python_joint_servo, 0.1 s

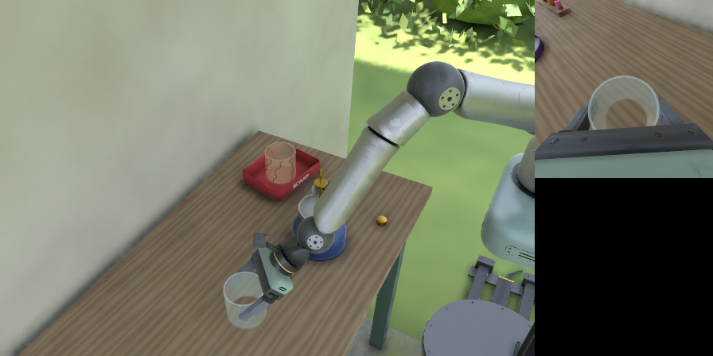R joints -44 62 9 83 26 -15 -29, 536 575 62, 52 55 -66, 72 -69 0, 88. Torso joints 580. Base. Camera 117 1059 940, 43 -63 -65, -85 -53 -5
arm.servo_j([-0.776, 1.077, 0.148, 1.450, 0.449, -0.266, -0.507])
arm.gripper.move(0.088)
torso.move(0.580)
base.move(0.000, 0.000, 0.000)

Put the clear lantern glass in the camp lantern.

arm.servo_j([-0.777, 1.074, 0.147, 1.452, 0.451, -0.265, -0.507])
arm.gripper.move(0.085)
